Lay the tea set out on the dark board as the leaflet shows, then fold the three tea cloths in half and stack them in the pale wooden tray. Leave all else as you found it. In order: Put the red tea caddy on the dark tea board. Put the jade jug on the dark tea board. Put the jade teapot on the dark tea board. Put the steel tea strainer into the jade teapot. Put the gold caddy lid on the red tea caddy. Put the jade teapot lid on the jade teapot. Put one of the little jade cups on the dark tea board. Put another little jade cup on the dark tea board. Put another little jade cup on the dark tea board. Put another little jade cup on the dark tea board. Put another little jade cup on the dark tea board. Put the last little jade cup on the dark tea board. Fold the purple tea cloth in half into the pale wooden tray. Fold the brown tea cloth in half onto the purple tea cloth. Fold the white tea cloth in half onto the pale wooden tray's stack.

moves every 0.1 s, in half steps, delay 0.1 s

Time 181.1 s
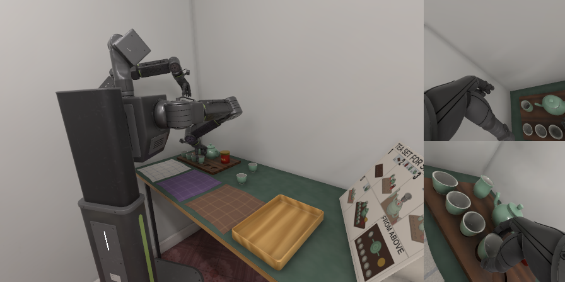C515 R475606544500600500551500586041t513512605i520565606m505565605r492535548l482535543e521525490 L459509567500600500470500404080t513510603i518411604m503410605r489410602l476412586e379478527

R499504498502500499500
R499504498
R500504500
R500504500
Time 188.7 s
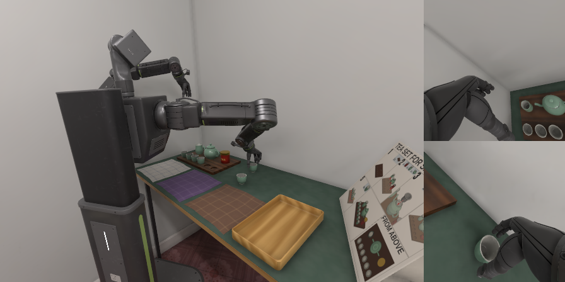C515 R552608512500600499571500570066t512500605i520578605m505578606r492534555l482533550e545525431 L460509567500600500470500404080t513510603i518411604m503410605r489410602l476412586e379478527

R496512498502502499500
hold
R499502498
R499500498500500500500
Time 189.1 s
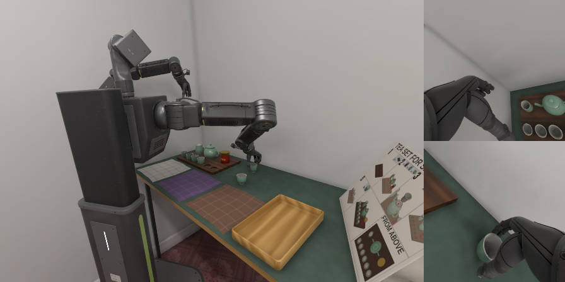C515 R552610512501600500572500570066t512500605i520578605m505578606r492534555l482533550e545526432 L460509567500600500470500404080t513510603i518411604m503410605r489410602l476412586e379478527

hold
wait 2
Rt500504500i500495500m500495500
hold
Rt500504500i500495500m500495500
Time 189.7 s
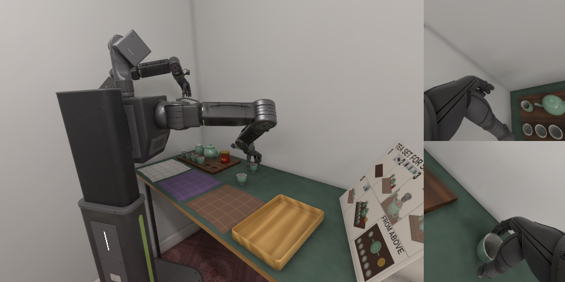C515 R552610512500600500572500570064t512500605i520577605m505577606r492534555l482533550e545526433 L460509567500600500470500404080t513510603i518411604m503410605r489410602l476412586e379478527

Rt500504500i500495500m500495500
Rt500504500i500495500m500495500
Rt500504500i500495500m500495500
Rt500504500i500495500m500495500
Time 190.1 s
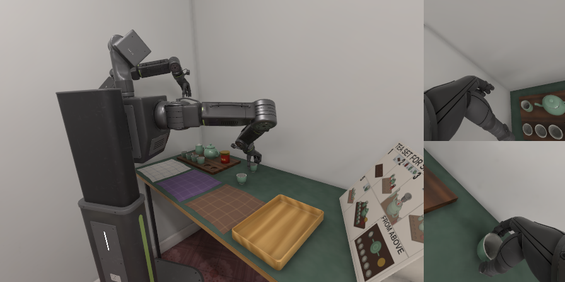C515 R552610512500600500572500570052t513506605i520570605m505570606r492534555l482533550e545526432 L460509567500600500470500404080t513510603i518411604m503410605r489410602l476412586e379478527

Rt500504500i500495500m500495500
Rt500504500i500495500m500494500
Rt500504500i500495500m500494500
Rt500502500i499499500m500499499
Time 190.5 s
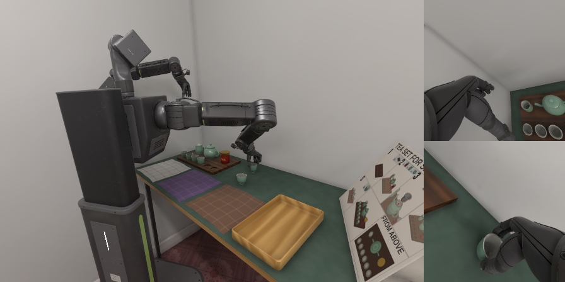C515 R552610512500600500572500570043t513509605i520564605m505564606r492534555l482533550e545526433 L460509567500600500470500404080t513510603i518411604m503410605r489410602l476412586e379478527

Rt500507500i499498500m500498499r500500499l500500499
Rt501512499i499496499m500496498r500500497l500500498
Rl501500498
Rt501512499i500494499m500494499l501500498
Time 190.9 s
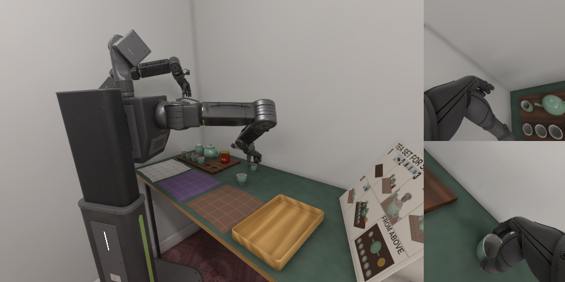C515 R552611512500600500572500570042t513510605i520564606m505564605r492534554l482533549e545526432 L460509567500600500470500404080t513510603i518411604m503410605r489410602l476412586e379478527

Rm500494499r500500498l501500498
Rr500500498
Rr500500498l500500498
hold
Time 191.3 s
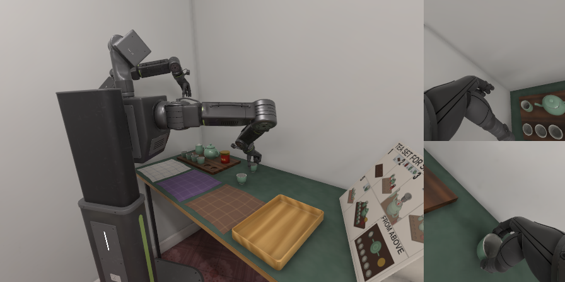C515 R552611512500600500572500570041t513510605i520564605m505564605r492534551l483533546e545526433 L460509567500600500470500404080t513510603i518411604m503410605r489410602l476412586e379478527

Rr500500498l500500498
R497496500
R497486500
R496472498r499501498l500501499
R496452498
R492436499
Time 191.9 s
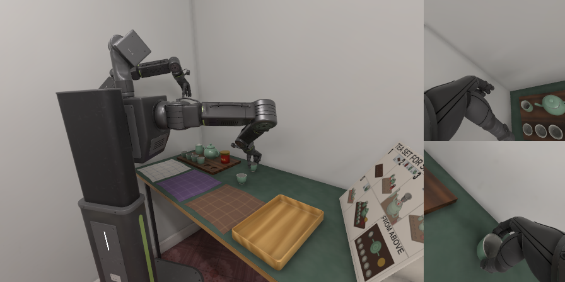C515 R552608512500600500572500570041t513510605i520564605m505564605r492534548l482533544e545525431 L460509567500600500470500404080t513510603i518411604m503410605r489410602l476412586e379478527

R466434497500498500500
R434446495500494500500
R406466493500492500500
R391484491500492500500
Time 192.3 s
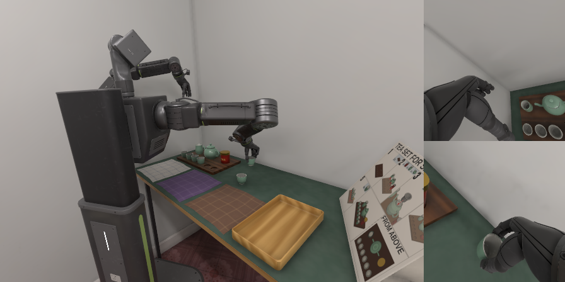C515 R547599512500600500571500571041t513510605i520564605m505564605r491535548l482534544e545524427 L460509567500600500470500404080t513510603i518411604m503410605r489410602l476412586e379478527

R384496492500490500500
R381502492498490501500e500500550
R381502495498490501500e497500565
R379502499498490501500e496500576
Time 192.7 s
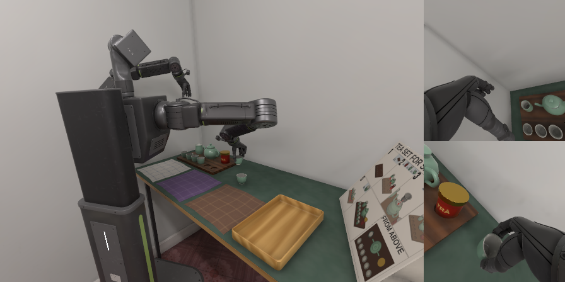C515 R529598512501600500567499574041t513510605i520564605m505564605r491535548l482534544e546525432 L460509567500600500470500404080t513510603i518411604m503410605r489410602l476412586e379478527

R381502510500490500500e492506590
R384504523500490500500e484506606
R393504540500490500500
R397504554
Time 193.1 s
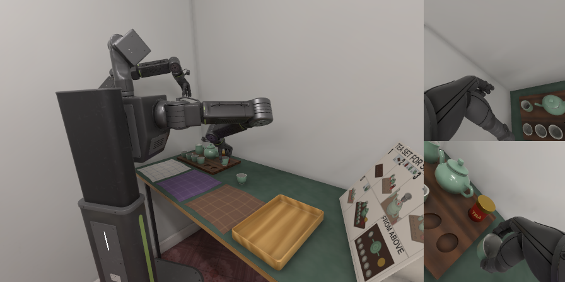C515 R510598513501600500563500578041t513510605i520564605m505564605r491535548l482534544e545525446 L460509567500600500470500404080t513510603i518411604m503410605r489410602l476412586e379478528

R404504566501492502500e455508621
R409506573501492502500e445496621
R421510568501492502500e443482610
R436514558500494500500e441480595
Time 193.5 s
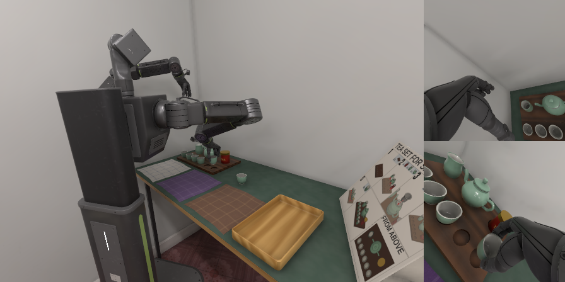C515 R494600524501600500559500581041t513510605i520564605m505564605r491535548l482534544e538526467 L460509567500600500471500404080t513510603i518411604m503410605r489410602l476412586e379478528

R461520538e457486564
R478524518
R493520504
hold
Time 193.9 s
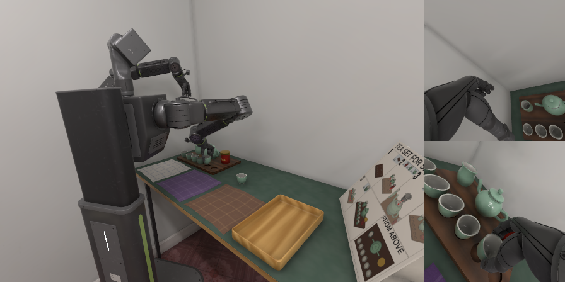C515 R486603532501600499557500582041t513510605i520564605m505564605r491535548l482534544e531524479 L459509567500600500470500404080t513510603i518411604m503410605r489410602l476412586e379477528

hold
hold
hold
hold
R499502498
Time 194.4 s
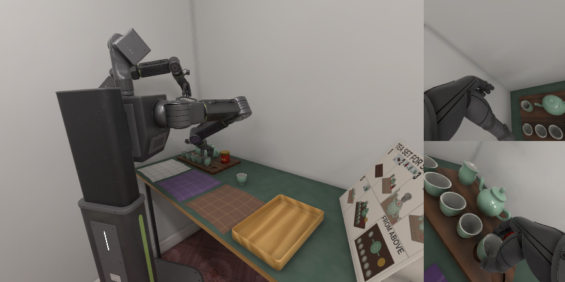C515 R486604532501600500557500582041t513510605i520564605m505564605r491535548l482534544e530525480 L459509567500600500470500404080t513510603i518411604m503410605r489410602l476412586e378477528

R500508500501500502500
R500512500
R500512500
R500508500
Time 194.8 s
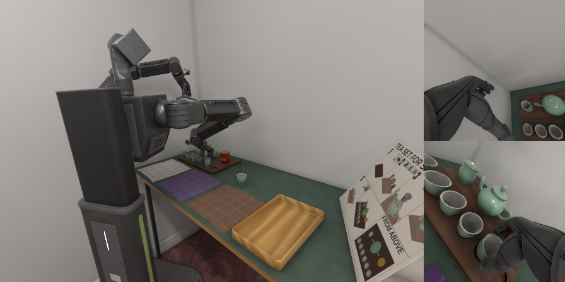C515 R486606532500600500557500582041t513510605i520564605m505564605r491535548l482534544e530526480 L460509567500600500470500404080t513510603i518411604m503410605r489410602l476412586e378477528

R499506498
R499504498
R499504498t500512498r500501499l500501499
R499504498
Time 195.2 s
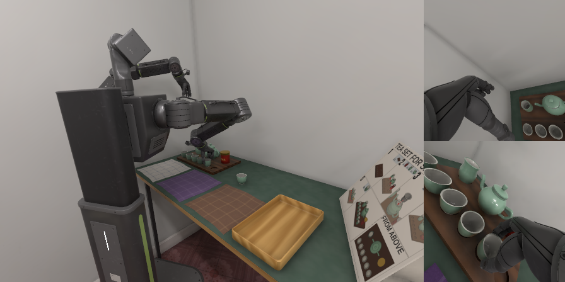C515 R486607532500600500557500582041t513510605i520564605m505564605r491535548l482534544e530527480 L460509567500600500470500404080t513510603i518411604m503410605r489410602l476412586e378477528

R499504498
R499504498
R499504498
R499504498
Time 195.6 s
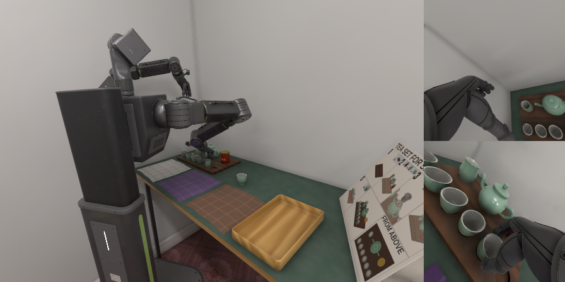C515 R486608532500600500557500582041t512511604i520564605m505564605r491535547l482535543e530527480 L460509567500600500470500404080t513510603i518411604m503410605r489410602l476412586e378477528

R499506498
R499498498
hold
hold
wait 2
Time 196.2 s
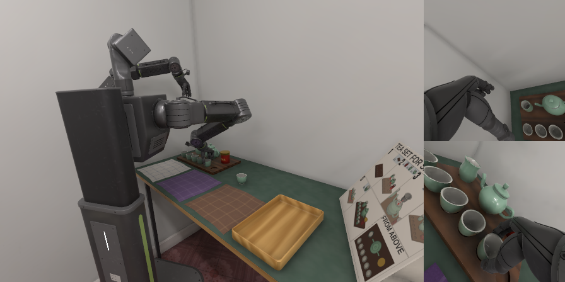C515 R486608532500600500557500582040t512511604i520564605m505564605r491535547l482535543e530527480 L460509567500600500470500404080t513510603i518411604m503410605r489410602l476412586e379477528

hold
Rt501509499i499495499m500495499r500501500
Rt500503500i500498500m500498500r500501500
Rt500499500i500501500m500501500r500499500
Rt500499500r500499500
Rt500499500i500502500m500502500
Rt500498500i500503500m500503500
Rt500495500i500506500m500506500r500500501l500500501
Rt500491500i500511500m500512500r500500503l500499502
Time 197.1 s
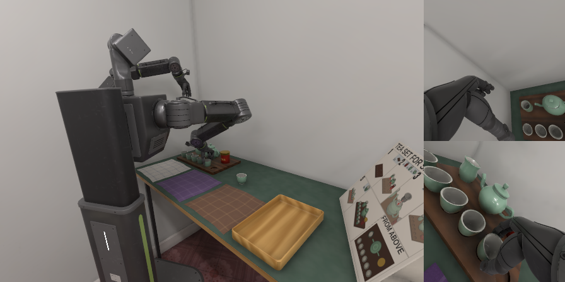C515 R486608532500600500557500582048t512507604i521568605m505568606r492535547l482535543e530527480 L460509567500600500470500404080t513510603i518411604m503410605r489410602l476412586e378477528

Rt500493500r500499503l500499502
Rt500497500i499506500r500499505l501499505
Rl500500503
Rr500500503l500500502
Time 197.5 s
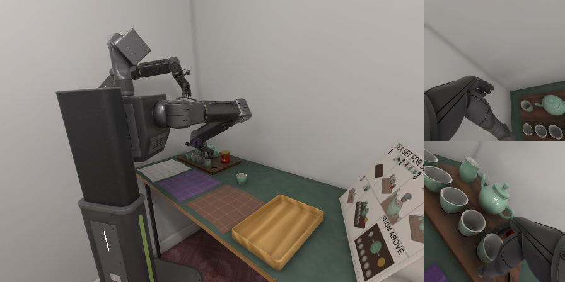C515 R486608532500600500557500582064t512501604i520577605m506578606r492534552l482533547e530527480 L460509567500600500470500404080t513510603i518411604m503410605r489410602l476412586e378477528

Rr500500502l500500501
Rr500500502l500500501
Rl500500501
Rr500500501l500500501
Rr500500501
hold
Rl501499501
R497494500t500499500i500501500m500501500 Le504510499
R499482498
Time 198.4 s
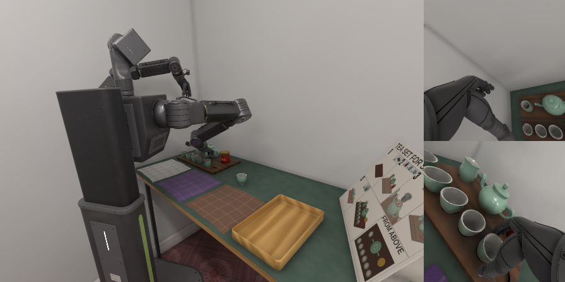C515 R486608532500600500557500582064t512501604i520577606m506578606r492534556l482533550e530527480 L460509567500600500470500404080t513510603i518411604m503410605r489410602l476412586e379478528

R500464497
R502444493
R515438480
R537452454500504500500
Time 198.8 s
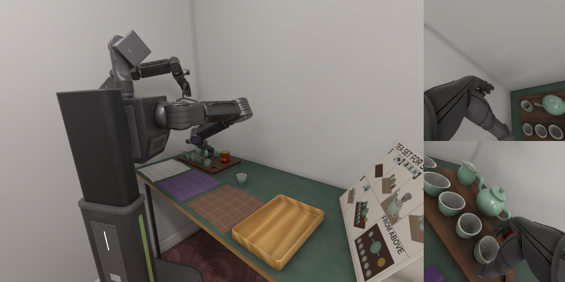C515 R486603532500600500557500582066t512500604i520578606m506579606r492534556l482533550e531525478 L460509567500600500471500404080t513510603i518411604m503410605r489410602l476412586e379478527

R561470429500508500500e549480418 Le503502500
R573488413500510500500
R580496408499510498500
R580500405499510498500
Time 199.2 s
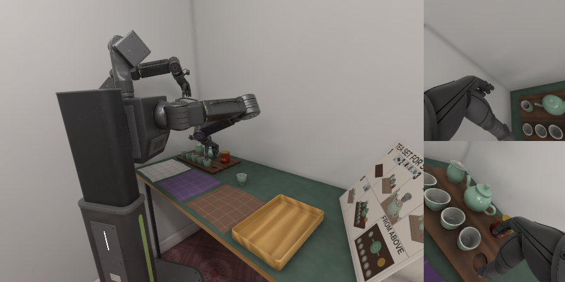C515 R495597523500600501560500580066t512500604i520578606m506579606r492534556l482533550e539522466 L459509567500600500470500404080t513510603i518411604m503410605r489410602l476412586e379478527

R578500406497510500500
R578500406498510501500
R578500406500510500500
R578498406500510500500
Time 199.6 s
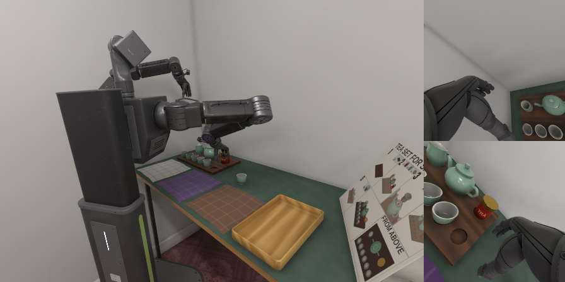C515 R508597507500600500564500577066t512500604i520578606m506579606r492534556l482533550e545523442 L460509567500600500470500404080t513510603i518411604m503410605r489410602l476412586e379478527

R578498406499510498500
R580498408499510498500
R575502412499508498500e457506354
R567508421499508498500
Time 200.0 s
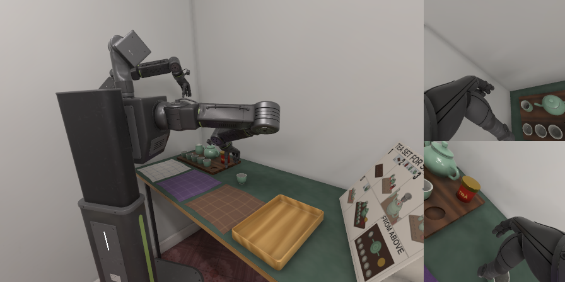C515 R523597489499600500569500573066t512500604i520578606m506579606r492534556l482533550e540527406 L460509567500600500470500404080t513510603i518411604m503410605r489410602l476412586e379478527

R551516439
R530524464
R512526483
R503518495
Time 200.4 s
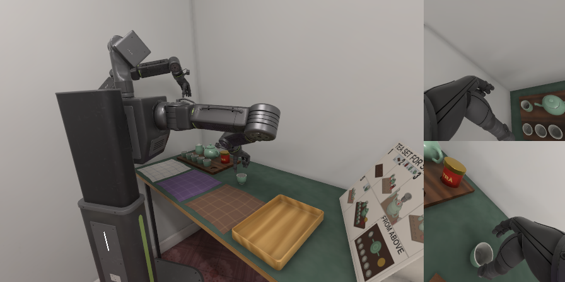C515 R531600480500600500571500571066t512500604i520578606m506579606r492534556l482533550e536526397 L459509567500600500470500404080t513510603i518411604m503410605r489410602l476412586e379479527

hold
hold
hold
R497502497
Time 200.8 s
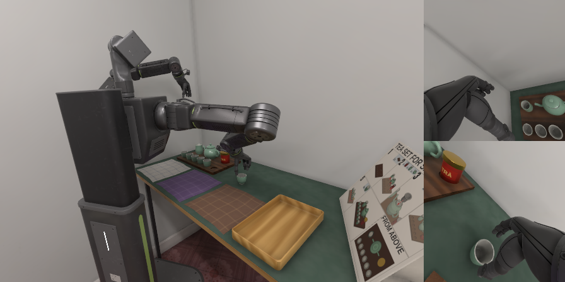C515 R531602480500600500571500571066t512500604i520578606m506579606r492534556l482533550e536526397 L460509567500600500470500404080t513510603i518411604m503410605r489410602l476412586e379479527

R499506498500502500500
R499512498
R497516500e510496518
R496522498502500499500e512492524
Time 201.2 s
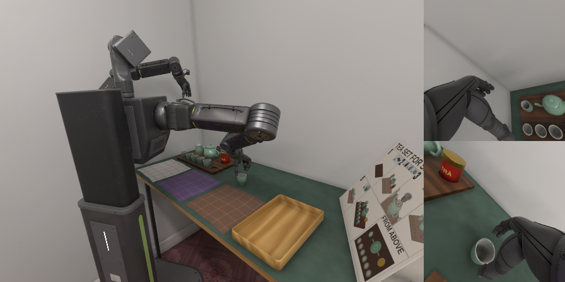C515 R531604479500600499571501570066t512500604i520578606m506579606r492534556l482533550e537526399 L460509567500600500470500404080t513510603i518411604m503410605r489410602l476412586e379479527

R496526498
R497526497502502499500
R496524498
R499518498
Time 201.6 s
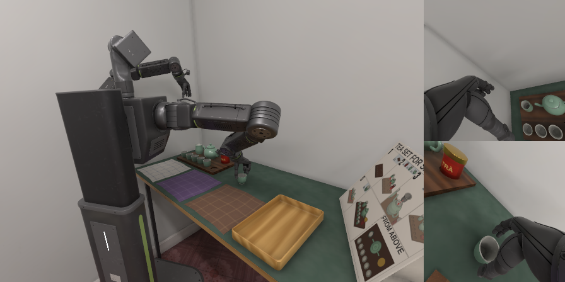C515 R531607479500600500572500570066t512500604i520578606m506579606r492534556l482533550e539526402 L460509567500600500470500404080t513510603i518411604m503410605r489410602l476412586e379479527

R497514500e508498516
Re507494512
hold
hold
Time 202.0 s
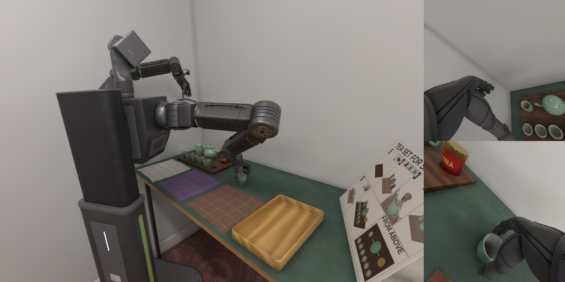C515 R531610479500600500572500569066t512500604i520578606m506579606r492534556l482533550e540525404 L460509567500600500470500404080t513510603i518411604m503410605r489410602l476412586e379478527

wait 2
Rt500504500i500498500m500498500
Rt500506500i500496500m500495500
Ri500496500
Rt500506500i500496500m500495500
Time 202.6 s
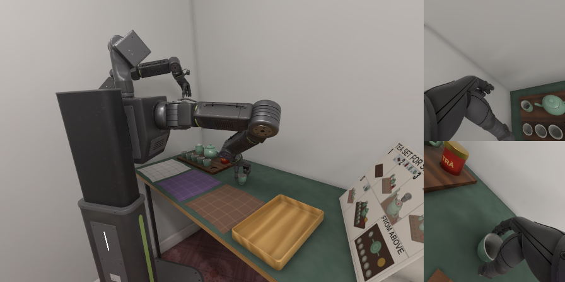C515 R531611479500600500572500569061t512503604i520576606m506577606r492534556l482533550e540525405 L460509567500600500470500404080t513510603i518411604m503410605r489410602l476412586e379478527

Rt500505500i500496500m500495500
Rt500505500i500496500m500495500
Rt500505500i500496500m500495500
Rt500505500i500496500m500495500
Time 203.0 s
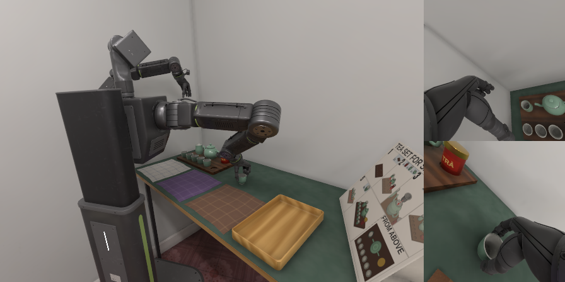C515 R531610479500600500572500569049t512509604i520571606m505570606r492534556l482533550e540525405 L460509567500600500470500404080t513510603i518411604m503410605r489410602l476412586e379478527

Ri500495500m500494500
Rt500499500i500495500m500497500
Ri500495500m500500499
Rt500504500i500499500m500498499
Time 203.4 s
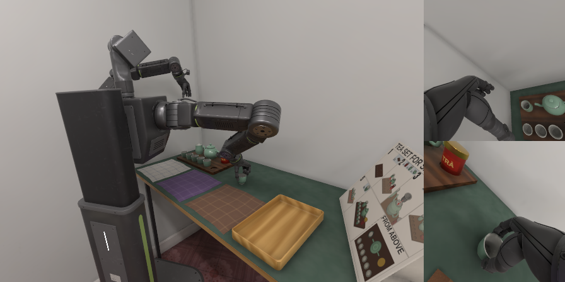C515 R531611479500600500572500569043t512510604i520566606m505566606r492534556l482533550e540525405 L460509567500600500470500404080t513510603i518411604m503410605r489410602l476412586e379478527

Rt501510500i500499500m500495499r500500498l500501499
Rt501514498i500497499m500494499l500500498
Rt501512498r500500497l501500498
Ri499494499m500493498l501500498
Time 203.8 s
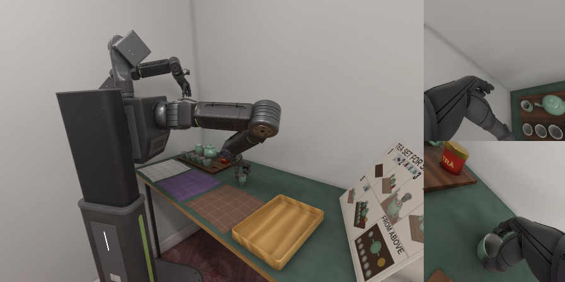C515 R531610479500600500572500569041t512512605i520566606m505566605r492534554l482533549e540525405 L460509567500600500470500404080t513510603i518411604m503410605r489410602l476412586e379478527

Rr500500498l501500498
Rr500500498l500500498
Ri500495500m500494499r500500498l500500498
hold
